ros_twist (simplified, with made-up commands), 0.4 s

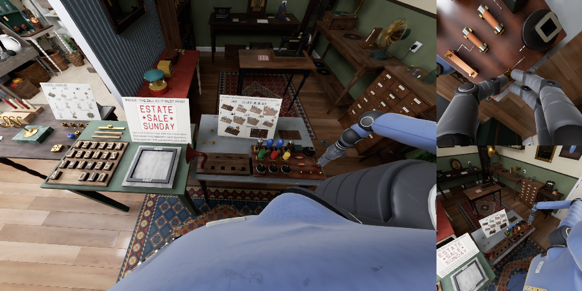R 311 -781 78, 0 0 -100, 32 -95 0, 3, tips 0 -14 174, 15 13 176, -15 11 176. Base. Head -20 54. Camera 118 -35 880, 55 -20 -81, -34 -94 -1

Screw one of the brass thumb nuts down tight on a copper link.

twist: {linear: {x: -0.002, y: 0.000, z: 0.001}, angular: {x: 0.00, y: 0.00, z: 0.00}}
gripper: {position: 0.002}
thumb: {thumb_x: 0.000, thumb_y: -0.003, thumb_z: 0.000}
index: {index_x: 0.000, index_y: 0.000, index_z: 0.000}
middle: {middle_x: 0.000, middle_y: 0.003, middle_z: -0.001}
cmd_vel: {linear: {x: 0.000, y: 0.000}, angular: {z: 0.000}}
head: {pan: 0.00, tilt: 0.00}
